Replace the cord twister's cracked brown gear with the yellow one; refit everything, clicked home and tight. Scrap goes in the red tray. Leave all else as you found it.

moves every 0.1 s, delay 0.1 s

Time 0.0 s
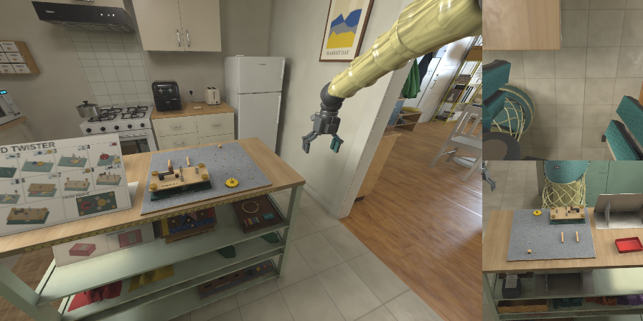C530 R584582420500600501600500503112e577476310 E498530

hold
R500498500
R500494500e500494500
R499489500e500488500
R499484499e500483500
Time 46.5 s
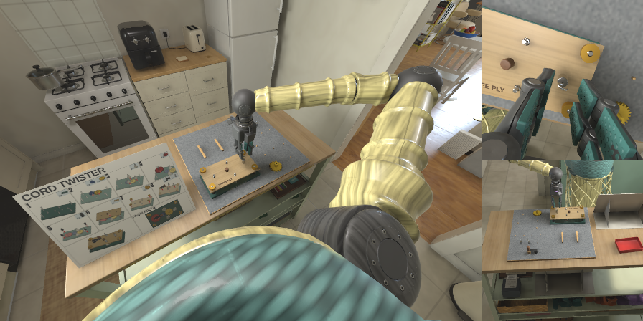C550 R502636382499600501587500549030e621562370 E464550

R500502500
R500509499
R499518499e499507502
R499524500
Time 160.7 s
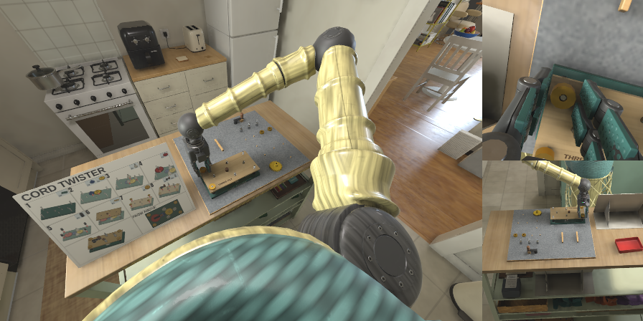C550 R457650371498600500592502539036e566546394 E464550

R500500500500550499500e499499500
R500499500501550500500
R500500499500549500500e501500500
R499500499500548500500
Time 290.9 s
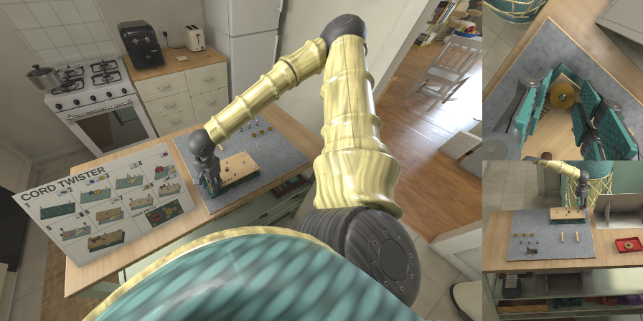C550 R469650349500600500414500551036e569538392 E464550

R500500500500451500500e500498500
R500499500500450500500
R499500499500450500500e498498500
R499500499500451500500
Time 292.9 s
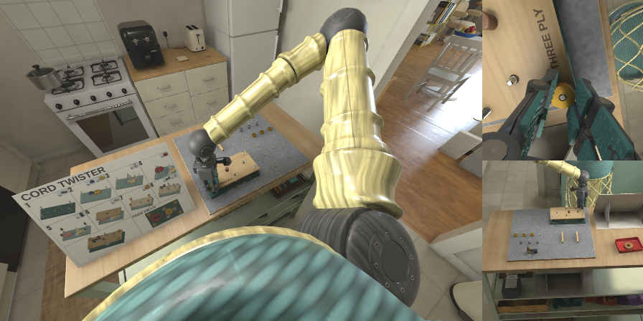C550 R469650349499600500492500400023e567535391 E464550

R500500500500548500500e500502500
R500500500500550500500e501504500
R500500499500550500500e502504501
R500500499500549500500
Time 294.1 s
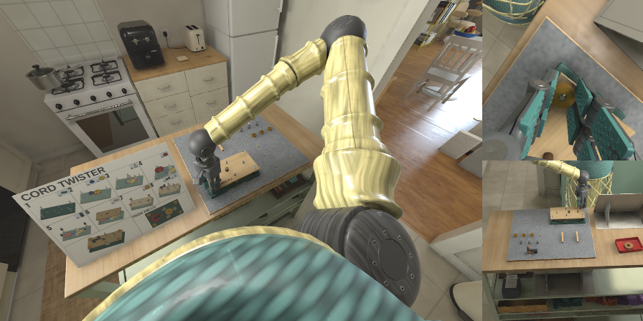C550 R469650349499600500426500568023e569539392 E464550

R500500499500550500500e501505500
R500500500500549500500e500505500
R500500500500549500500e500504500
R500500500500550500500e501504500
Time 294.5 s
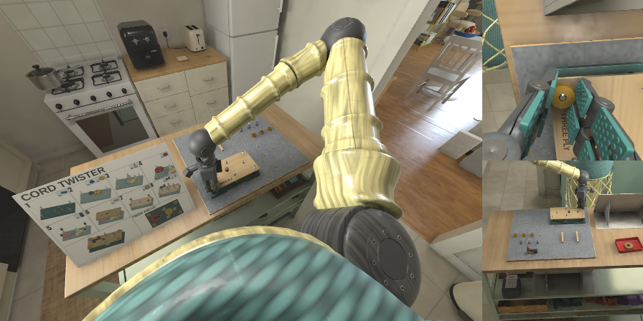C550 R469650349499600500493500600023e569540392 E464550

R500500500500550500500e500504500
R500500500500550500500e500504500
R500500500500549500500
R500500500500549500500e500503500
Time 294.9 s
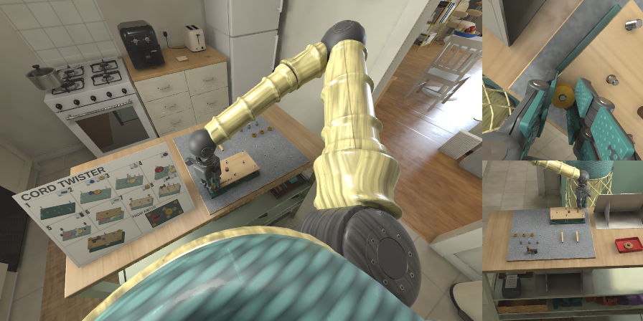C550 R469650349499600500564501577023e570542392 E464550

R500500500500549499500e500505501
R500500500500550500500
R500500499500550500500e499503500
R500500500500550500500e500505500
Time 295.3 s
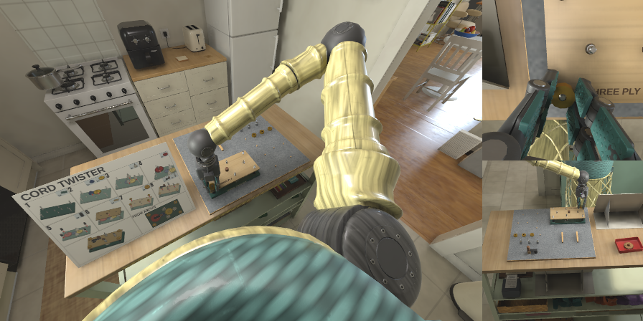C550 R469650349499600500599501512023e571543392 E464550

R500500500500549500500
R500500500500541500500e500503500
R500500500500522500500
R500500500500507500513
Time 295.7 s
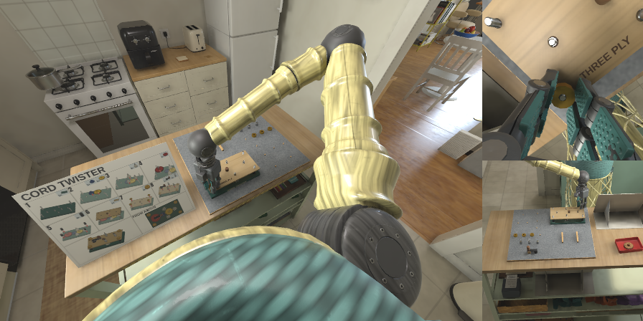C550 R469650349499600500586501449023e571544392 E464550

hold
hold
hold
R499499499500492500500
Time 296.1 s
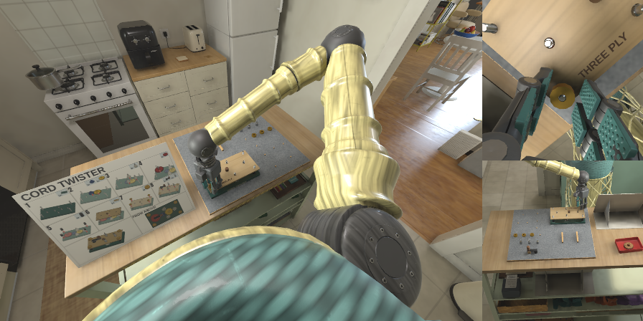C550 R469650349499600500585501447036e571544392 E464550

R499499499500473500500e498499500
R500500499500457500500
R500500500500451500500e498498499
R500500500500450500500
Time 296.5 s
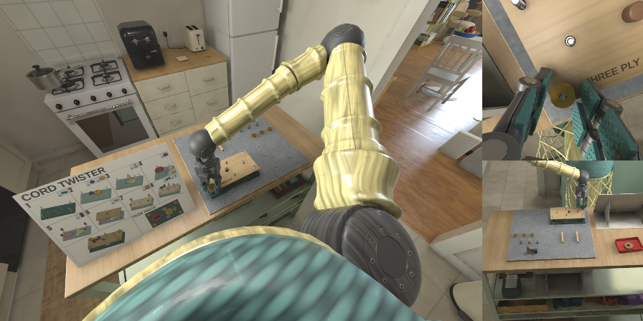C550 R469650349499600500600501491036e571544392 E464550

R500500500500450500500e498498499
R499499499500451500500e498499500
R499499499500450500500
R500500500500450500500e497497499
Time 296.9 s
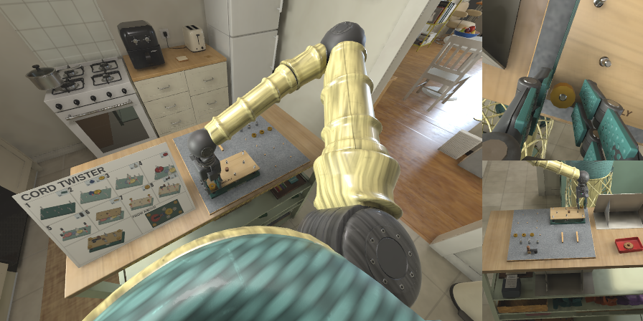C550 R469650349499600500578501562036e570543392 E464550

R500500500500451500500
R500500499500451500500e499498500
R500499499500451500500
R500500500500451500500e498498499
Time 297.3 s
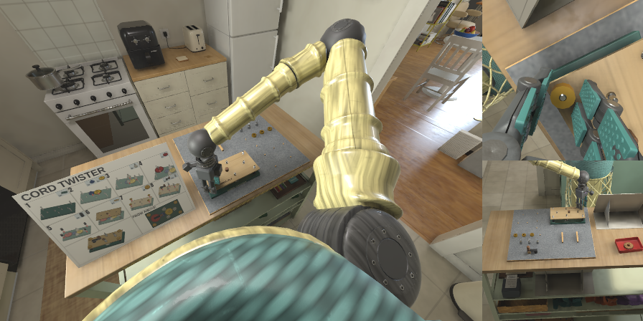C550 R469650349499600500514500599036e570541392 E464550

R499500500500450500500e499499500
R500500500500450500500
R500499500500451500500e499497499
R500499499500451500500
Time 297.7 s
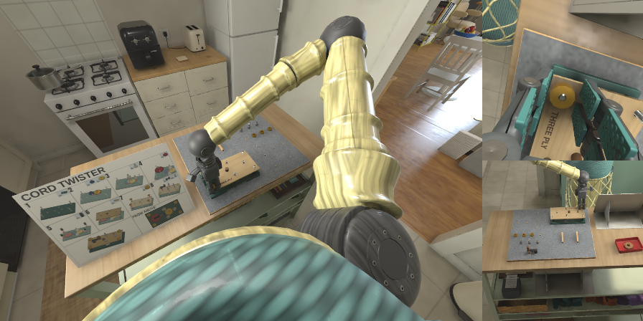C550 R469650349499600500442500581036e569539392 E464550

R500500499500450500500e499498500
R499500500500450500500
R499500500500451500500e499498500
R499500500500451500500
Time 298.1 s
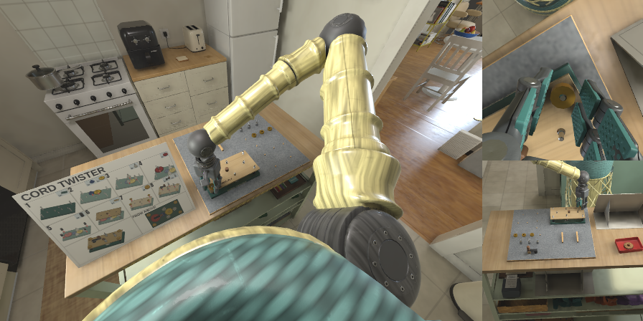C550 R469650349500600500402500519036e568538392 E464550

R500500499500450500500e500499500
R500499499500450500500
R500500499500451500500e500498500
R499500500500451500500
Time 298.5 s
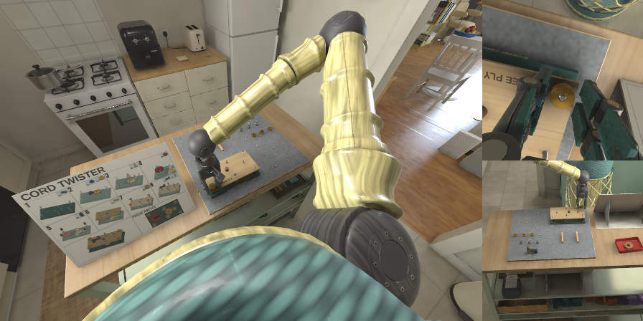C550 R469650349500600500416500446036e567537391 E464550

R500500500500450500500e500498500
R500499500500450500500
R500500500500451500500e501498500
R500500500500466500500
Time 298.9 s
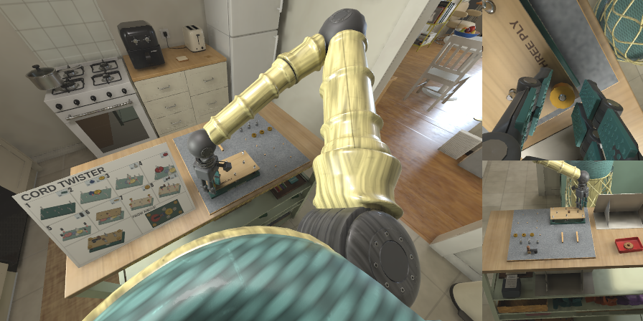C550 R469650349499600500476500403036e567536391 E464550

R500500500500486500500
hold
hold
R499499499500500500464
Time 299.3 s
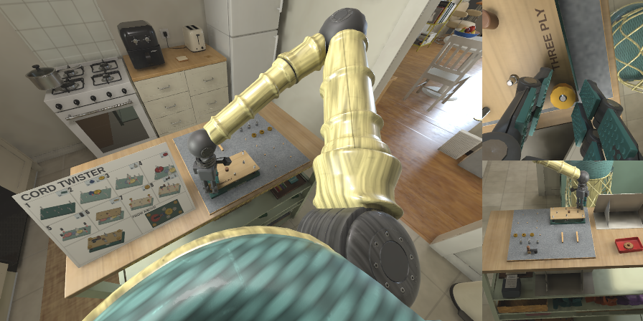C550 R469650349499600500497500400036e567535391 E464550

hold
hold
hold
R500500500500507500500
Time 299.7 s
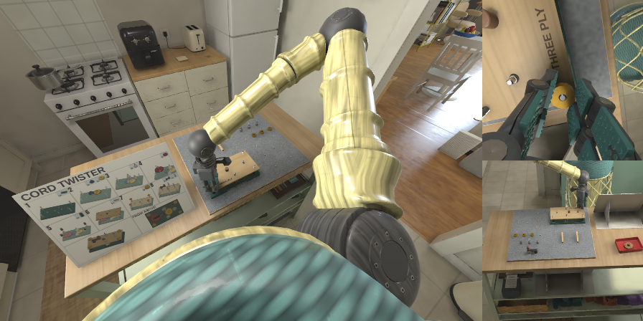C550 R469650349499600500498500400023e567535391 E464550

R500500500500526500500e500503500
R500500500500543500500
R500500500500550500500e502504501
R500500500500551500500
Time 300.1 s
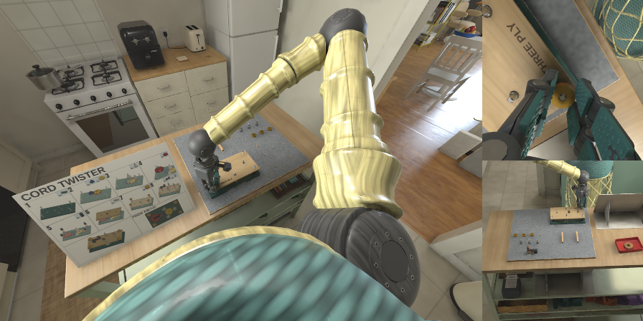C550 R469650349499600500454500411023e567536391 E464550

R500500500500551500500e501504500
R500500499500551500500
R500500499500551500500e500504500
R500500499500551500500e502505501
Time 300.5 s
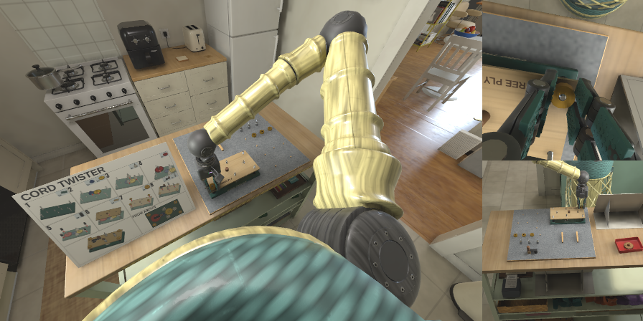C550 R469650349499600500405499470023e568537391 E464550

R500500500500550500500
R500500500500550500500e500503500
R500500499500551500500e502505501
R500500500500551500500e500505500
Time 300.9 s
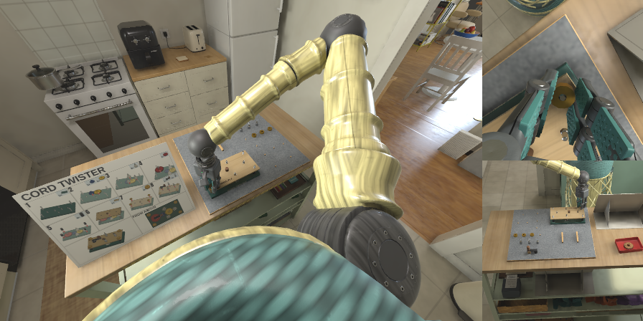C550 R469650349499600500411499545023e569538392 E464550

R500500500500551500500e501503500
R500500500500551500500e501504500
R500500500500551500500e500504500
R500500500500551500500e500504500
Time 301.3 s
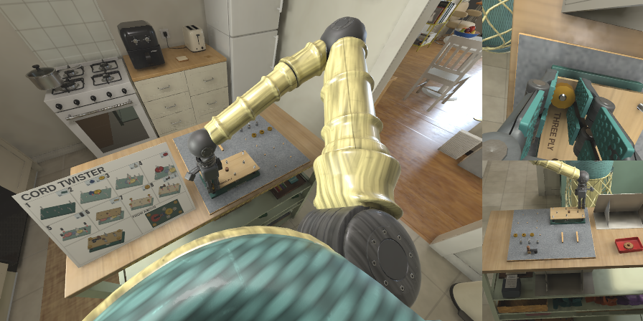C550 R469650349499600500468500595023e569540392 E464550

R500500500500550500500
R500500500500550500500e500503500
R500500500500551500500e500505500
R500500500500551500500e502505501
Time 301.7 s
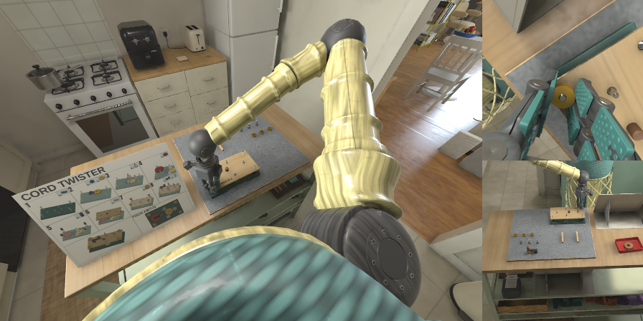C550 R469650349499600500543500590023e570541392 E464550

R500500500500551500500
R500500500500551500500e500504500
R500500500500550500500
R500500500500551500500e500504500
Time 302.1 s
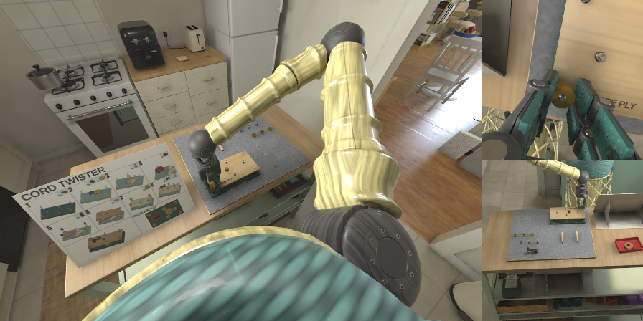C550 R469650349499600500594501534023e571543392 E464550

R500500500500548500500
R500500500500530500500e500503500
hold
R500500500500504500500
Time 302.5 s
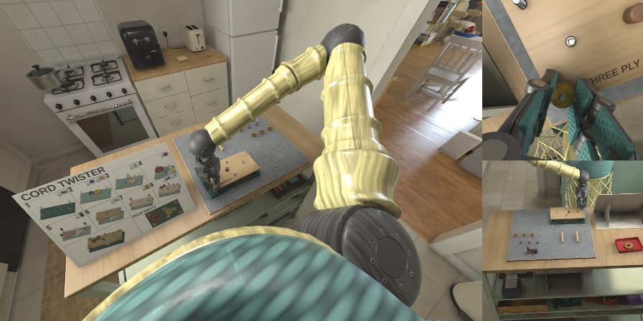C550 R469650349499600500598501482024e571543392 E464550

hold
hold
R500500500500502500515
hold
hold
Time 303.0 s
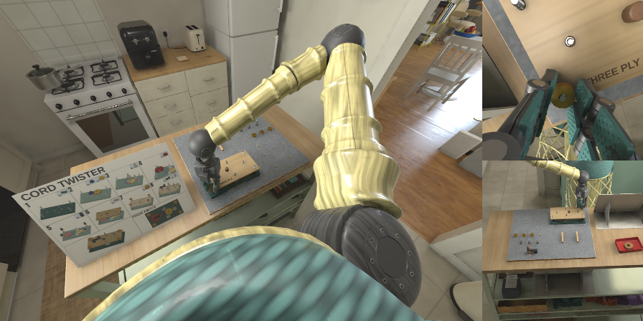C550 R469650349499600500598501481029e571544392 E464550

hold
hold
hold
R499489499
R501479501500499500503
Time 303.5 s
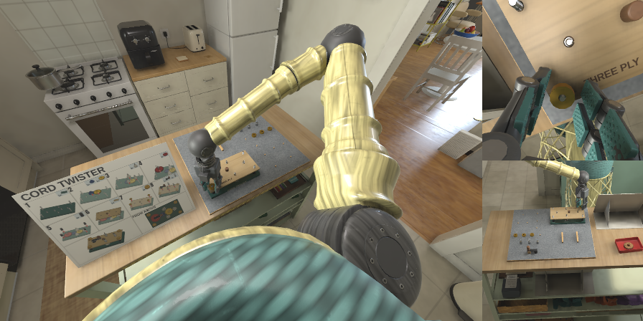C550 R469650349499600500598501480039e571544392 E464550

R507478511500492500500e522494493
R514482524500484500500e535501490
R521489536500477500500e544508488
R526497542500473499500e545513487
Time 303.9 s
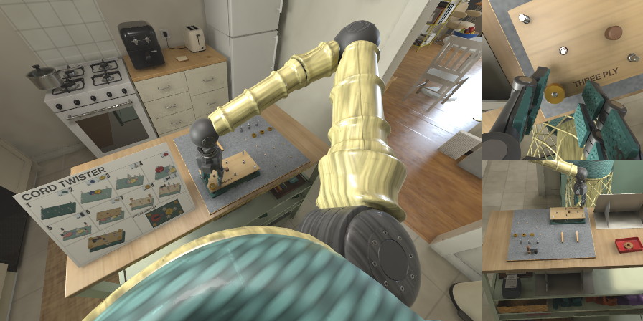C549 R473642355499600500600501492042e581541389 E464550

R527501545500471499500
R526502545500470500500
R526502545501470500500
R527503545501470499500e530515487
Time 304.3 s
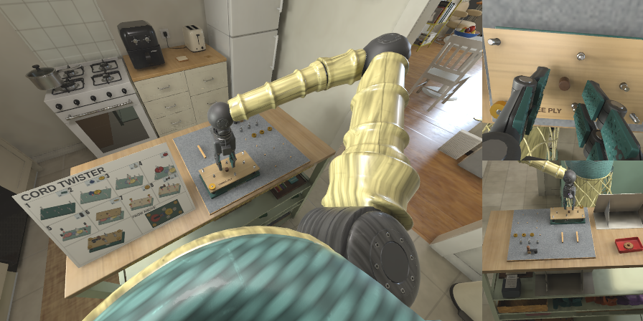C550 R484641374499600499594502535042e600547382 E464550

R526503545501470499500
R526503545501471500500
R526502545501471500500
R527503545501470500500
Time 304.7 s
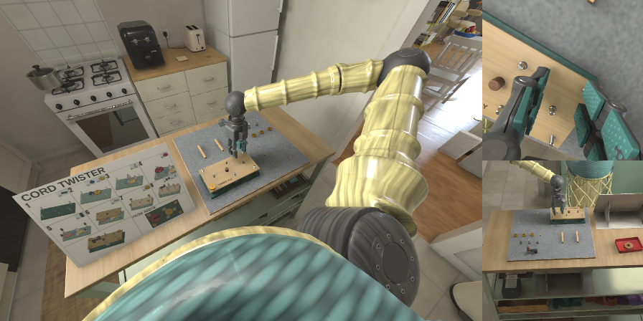C550 R496643393499600500569501573042e612554376 E464550

R527506545501470499500e514511492
R526508545501471499500e511512494
R525510544501471500500
R526511544501471500500
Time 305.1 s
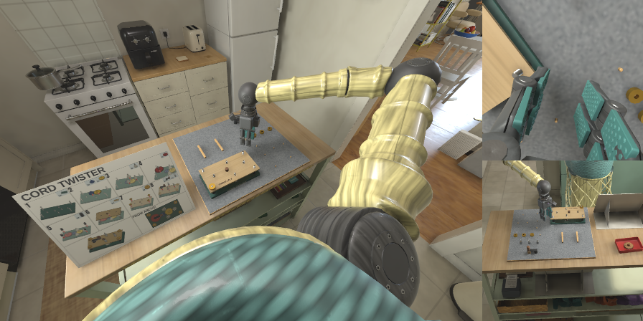C550 R509645413499600500530501595042e619558372 E464550

R526511544501471499500
R525512544501471500500
R524512544501471500500
R524512542501472500500
